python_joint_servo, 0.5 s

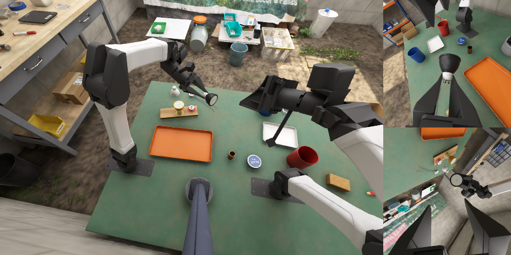R joints 20 -43 129 31 61 21, 265 -123 1037, 56 72 -41, -50 69 53, 75. L joints 20 17 93 64 35 66, 330 31 990, -22 -79 -57, -74 51 -43, 20. Camera -93 11 1430, 51 9 -85, 17 -99 0
right.servo_j([0.344, -0.744, 2.254, 0.549, 1.057, 0.363])
right.gripper.move(0.075)
left.servo_j([0.343, 0.295, 1.624, 1.114, 0.612, 1.146])
left.gripper.move(0.020)

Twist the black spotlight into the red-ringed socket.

right.servo_j([0.501, -0.670, 2.245, 0.463, 1.104, 0.238])
left.servo_j([0.411, 0.411, 1.559, 1.221, 0.423, 1.379])
left.gripper.move(0.016)
